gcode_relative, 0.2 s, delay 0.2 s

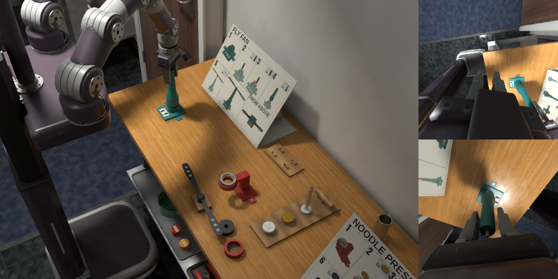R 439 80 980, 0 1 -100, -81 -58 -1, 40. L 273 320 1059, 0 0 -100, 95 -31 0, 24. Base. Camera -108 -1237 2121, 33 61 -72, 88 -48 0

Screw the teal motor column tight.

T1 G91 G1 X0.1 Y0.0 Z0.0 A0.0 B0.2 C23.9 S40.4
